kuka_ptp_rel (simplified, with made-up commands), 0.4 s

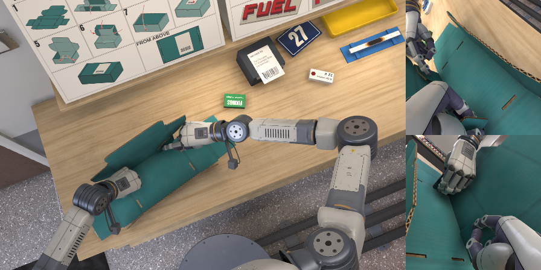R joints 51 50 -87 95 118 -11 -67, 517 -98 27, 25 33 -91, 36 84 41, 0, tips 33 78 94, 30 110 121, 5 40 64, -10 38 59, -22 38 54. L joints 47 44 -73 101 70 -53 -43, 479 116 18, 18 12 -98, -2 99 12, 0, tips 15 -39 124, 17 -51 125, 5 -49 123, -12 -46 120, -21 -46 107. Torso joints 795. Base. Camera 220 -25 1332, 22 -11 -97, -48 -87 -1

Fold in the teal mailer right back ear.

R: PTP_REL {A1 -7.24, A2 3.73, A3 10.81, A4 -1.33, A5 6.35, A6 -13.74, A7 -11.04}
R: SET_index({index_x -1.1, index_y 1.5, index_z 0.4})
L: PTP_REL {A1 -0.01, A2 -0.01, A3 0.02, A4 -0.17, A5 0.16, A6 0.04, A7 -0.21}
